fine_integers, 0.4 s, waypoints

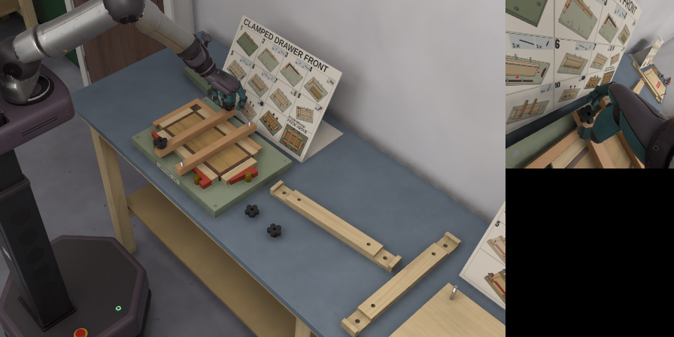R 576 -234 99, 1 0 -100, 56 -83 0, 53, tips 15 13 124, 24 81 125, 7 80 126, -10 41 64, -22 40 57. Base. Camera -448 -1492 1440, 47 53 -71, 74 -67 0
57620,-23441,9887,-29998,-9235,-106,5258,1514,1290,12405,2396,8052,12545,652,8044,12553,-1020,4088,6352,-2176,3964,5713,0,0,0

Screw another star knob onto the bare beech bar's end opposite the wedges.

54375,-27453,11921,-30238,-8417,-95,5235,1523,1238,12412,2378,8106,12544,669,8107,12546,-1020,4082,6604,-2086,3955,5953,-7,2,1
